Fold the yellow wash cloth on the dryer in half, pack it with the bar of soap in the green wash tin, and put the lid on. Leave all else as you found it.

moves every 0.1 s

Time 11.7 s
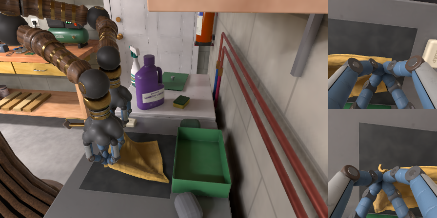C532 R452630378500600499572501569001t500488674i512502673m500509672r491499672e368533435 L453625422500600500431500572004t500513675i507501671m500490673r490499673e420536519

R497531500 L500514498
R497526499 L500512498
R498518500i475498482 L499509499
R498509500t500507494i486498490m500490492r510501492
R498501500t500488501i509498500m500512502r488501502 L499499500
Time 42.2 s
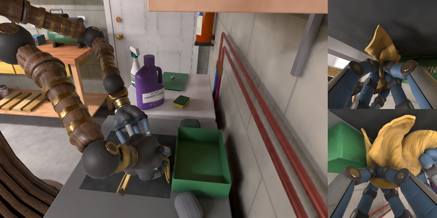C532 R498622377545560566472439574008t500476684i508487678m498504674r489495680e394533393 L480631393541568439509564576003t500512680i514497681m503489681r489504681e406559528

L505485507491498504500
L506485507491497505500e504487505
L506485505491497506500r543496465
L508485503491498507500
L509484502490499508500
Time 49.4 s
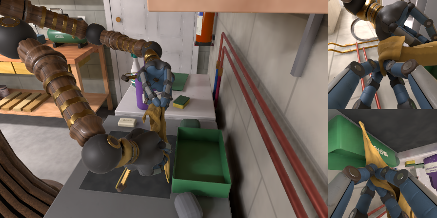C532 R498617376543560567474436573010t500473685i506488678m488503674r485492682e394529394 L497578386512529405435575514002t500514680i512498680m500492680r487511682e410554526

hold
hold
L495487501
L494485501
R500472505 L494485501
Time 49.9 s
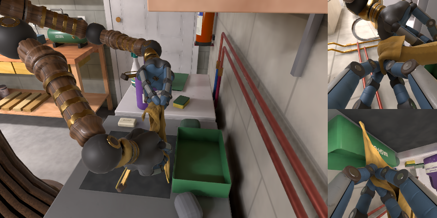C532 R498617376543560567474436573010t500473685i506488678m488503674r485492682e394529394 L497576386513528405435575514003t500514680i512498680m499492680r487511682e410554527

L494486501
R500472505
hold
hold
hold
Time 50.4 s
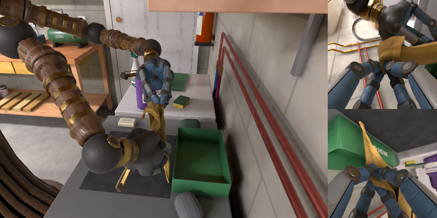C532 R498617376543560568475436573010t500473685i506488678m487503674r485492682e394529394 L497576386513528405435575514003t500514680i512498680m499492680r487511682e410553527

hold
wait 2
L495485501e504500492
L495481501
L495478501
L495478501
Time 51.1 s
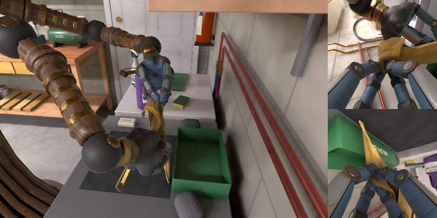C532 R498616376543560568475436573011t500473686i506488678m486503673r485492683e394528394 L496573386513529405435575514003t500515681i510497679m497493680r486514682e410551528

R500473505 L496481502i461503469
Lm504539468
hold
Li466504472
hold
L495486501m508536470
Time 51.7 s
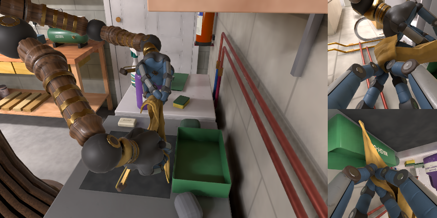C532 R498616376543560568474436573011t500473686i506488678m486503673r485491683e394528394 L496571386513529405435575514000t500516681i505496677m492496678r486518682e411550528

R500473505 L495482501
R500472505 L495478502
R500471505 L496477502i470504475
L495483502i475506479m514522481
Lt500477483i476508479
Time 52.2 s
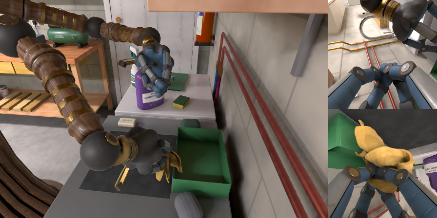C532 R497616377543560567473438574008t500474685i506486677m491501672r486490682e394528395 L496564387513527405436576512000t500506677i498492672m487508670r489520679e411547529

Li476508479r543480467
L497500499r541478469
Li475509479
Lt500478484i475509479
Lt500480485i477509481m514519483r539479471
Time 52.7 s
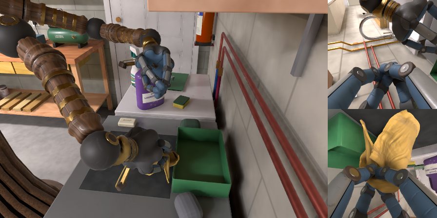C532 R497616377544561566473439574007t500474685i506487678m491501672r486491682e394529395 L496565386513527404436576512000t500505677i497491672m486507670r491521678e411548528

L494496501t500485490i484509488m514512490r532480479
L494496501t500492495i493508496m514502498r522481489
Lt500498499i500508501m514495503r514482495
L495496500t500503501i506509504m514489506r507483498
Lr508484498
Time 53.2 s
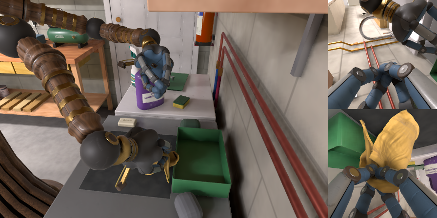C532 R497616377544561566473439574007t500474685i506487678m491501672r486491682e394529395 L496565387513527405436576512000t500505677i500490674m487503670r489519680e411548529

Lt500503501i504509502
Lt500503501i503508502m513492505r509485497
Lt500503501m513491505
Li502507502
Lt500504501m512491505
R501473506 Lt500506502i505501502m506489506r508492497
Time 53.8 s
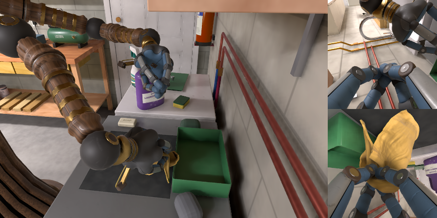C532 R497616377544561566473439574007t500474685i506487678m491501672r486491682e394529395 L496565387513527405436576512000t500505677i501490675m487501670r489518681e411548529

R502475512 Lt500517504i516501504m505479508r498492499
R502477517 Lt500525504i525501504m505467508r483492501
R502479519 Lt500528504i525501503m504468505r481491500
R502479517 Lt500520502i519507501m508479502r482489501
R502478513 Lt500508500m507491501r491492499
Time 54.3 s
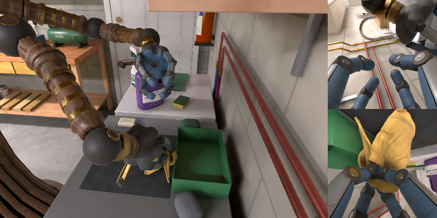C532 R498618381545561566473439575007t500474685i506487677m491501672r486491682e393529398 L496564386513527405436576512047t500533680i528492679m494467677r472510681e411548529

Lt500502500r496493499
Lt500499499i501502500m502501500
Lt500498499i500502500m501502500r500498499
hold
Lt500499500m500502501r500498500
L497496501t500499500e505499492
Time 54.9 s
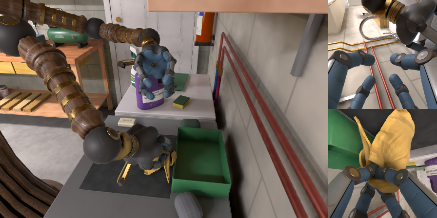C532 R498618381545561565473440575007t500474685i506487677m491501672r486491682e393529398 L496565386513527405436576512048t500534679i532499679m500466678r468502679e411548529

Lt500499500r500499500
Lt500499500
Lm500501500
Lt500499500r500499500
R501477510
R501479515
R502481520
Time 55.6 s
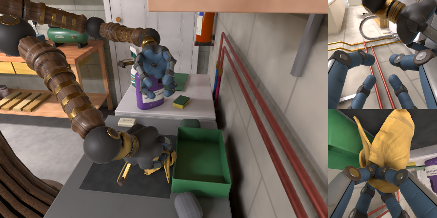C532 R498618382545561565473440575007t500474685i506487677m491501672r486491682e392529399 L496564387513527405436576512045t500532679i532499679m500468679r468500679e411547529

R502483523
R502484524 L497497500i499501500
R502482520
hold
R502479514
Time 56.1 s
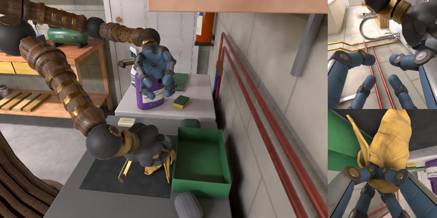C532 R498620386546561564473440576007t500475685i506487677m491501673r486491682e391529401 L496564386513527405436576512045t500532679i532500678m500468679r468500679e411548529

hold
hold
R502482519
R503485525
R503486528
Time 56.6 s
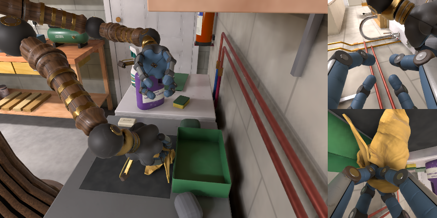C532 R498621388546561564473441576007t500475685i506487677m491501673r486491682e391530402 L496564386513527405436576512045t500532679i531500678m500468679r468500679e411548529

R503486528
R502484526
R502482522
hold
hold
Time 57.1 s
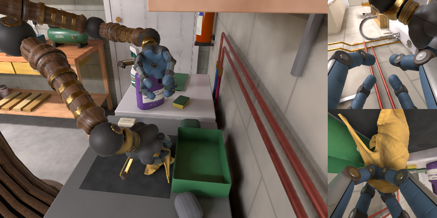C532 R498622390547562563474441577007t500475685i506487677m491501672r486491682e390530404 L496564386513527405436576513045t500532679i531500678m500468679r468500679e411548529

hold
R503485525
R503489530
R503490533e499509497
R503490534
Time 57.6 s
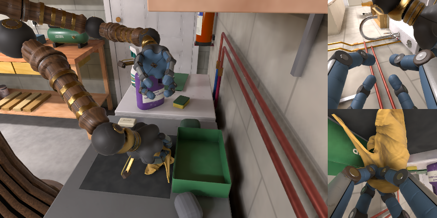C532 R499625393547562563474442577007t500475685i506487677m491501672r486491682e389532405 L496564386513527405436576513045t500532679i531500678m500468679r468500679e411547529

R503488531
hold
hold
R503488531
R504493535
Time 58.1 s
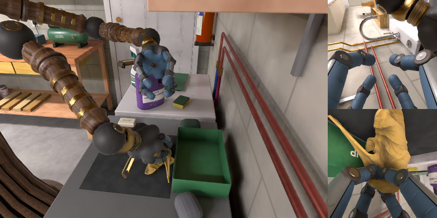C532 R499627394548562562474442578007t500475685i506487677m491501673r486491682e388533406 L496564386513527405436576513045t500532679i531500678m500468679r468500679e411547528

R504495537
R503494538
R503492535
hold
R502487532
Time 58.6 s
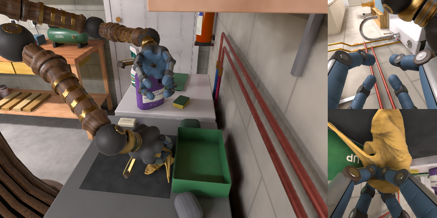C532 R500630396549562561474443578006t500475685i506487677m491501673r486491682e388535406 L495564385513527405436576513045t500532679i531500678m500468679r468500679e412547528

hold
hold
R503486532
R503486533
R503486534
R503485535
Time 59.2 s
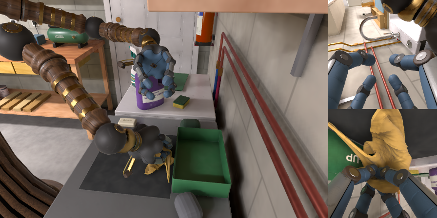C532 R500630396549563561475444579007t500475685i506487677m491501673r486491682e387535407 L496564385513527405436576513045t500532679i531500678m500468679r468500679e412547528

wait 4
R503485535
hold
R503485536
hold
hold
R503486530 L497502508501500498500t500503500i503500501m500498500r497500500
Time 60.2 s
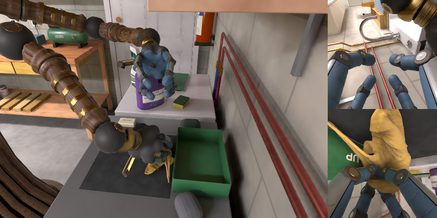C532 R500629396549563560475444579007t500475685i506487677m491501672r486491682e387535407 L495564385513527405436576513045t500532679i531500679m500468679r468500679e412547528

R502487524 L496508513503500496500t500508500i509500501m500492500r492500500
R502489516 L496513517505500494500t500513500i514500500m500487500r487500500
R501491508 L496516519507501493500t500515500i516500500m500485500r485500500
R501492502 L496518520508501493500i511500500e499493507
R500494496 L495519519508500493500i506500500
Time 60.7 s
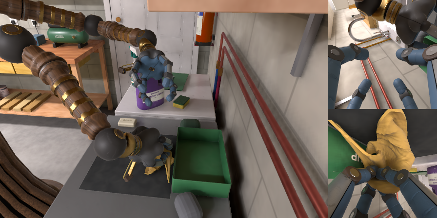C532 R500629393548560564472442576006t500477684i506489678m492503673r486493682e389536403 L494574396516536408446581522078t500549679i549500679m500452679r452500679e408546534

R499495490 L495521519509499494500
R498495484 L495524520510499496500
R498495478 L494527520511499497500e501483508
R497497474 L494530520512498498500
R496498472t500537476 L494530520512497498500
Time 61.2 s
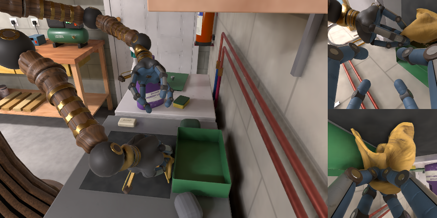C532 R499627383547557567468440573005t500481683i506492678m492505674r486496682e393537394 L492590408522552417450579536080t500550679i550500679m500451679r451500679e406538542

R496498472 L494528519512498499500
R496498477 L495522516510498499500e504482501
R497498484 L496515511507498499500e504486499
R497498492 L497507506e503494498
hold
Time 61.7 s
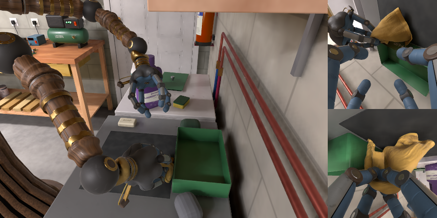C532 R498627373547557568468439573005t500481683i506492678m492506674r486496682e395538386 L490600414525561425450575544080t500550679i550500679m500451679r451500679e406529544

R498499500
hold
hold
hold
L499499498
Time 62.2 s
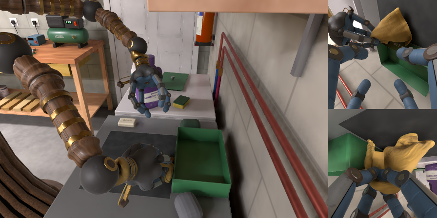C532 R498627373547557568468439573005t500481683i506492678m492506674r486496682e394538386 L491600414525561425450574544080t500550679i550500679m500451679r451500679e407529544

L500500497
R498498500 L500500497
hold
hold
L498499499
L498499499501500500500t500497500i498500500m500502500r503500500
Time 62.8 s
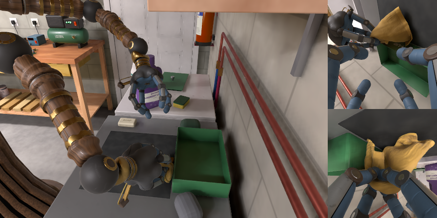C532 R498627373547557568468439573005t500481683i506492678m492506674r486496682e394538387 L491600414525562425450574544080t500550679i550500679m500451679r451500679e407530543

R498499497 L497501496503502500500t500497499i496500499m500504499r505500499
R498499494 L496503494505505499500t500489496i484500495m500516495r517500494
R498500491 L494505490507507498500t500497500i497500500m500503500r502500500
R498500490 L492507488509509498500t500493498i491500497m500509497r510500497
R498500490 L492509487511509498500t500503502i505500503m500495503r494500503
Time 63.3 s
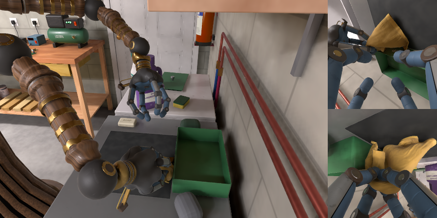C532 R498628370547557568468439573005t500481683i506492678m492506674r486496682e395539384 L489604410518570431458569559061t500541677i539500677m500461676r462500677e412527538

R498500490 L492509487511509497500i504500502e518486474
R497500489 L491508486510509496500
R497500489 L491509487510509496500
R497500490 L491509487511508496500
R498500490 L491509487511508496500
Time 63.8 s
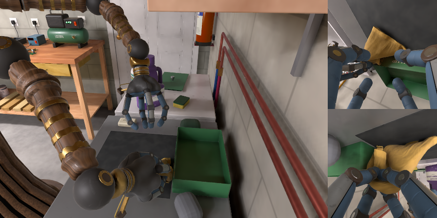C532 R497628364547557568468440573005t500481683i506492678m492506674r486496682e396539380 L484610403512582443473558577069t500545679i544500679m500456679r456500679e420519526

R498500489 L491509487510508496500
R498500490 L492509487510508496500e513489470
R498499490 L491509487510507495500
R497499490 L491508486510507494500
R497500489 L490509487510507494500
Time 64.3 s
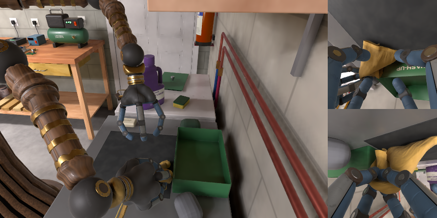C532 R497629359547557568468439573005t500481683i506492678m492506674r486496682e396540376 L481616396513590458490544589069t500545679i544500679m500456679r456500679e426511512

R497500490 L490509487509507494500
R498500489 L490510487509507494500
R498500490 L491509487509507494500
R498500491 L492507489508505495500e506495471
R497499493 L493506492506503496500e504497478
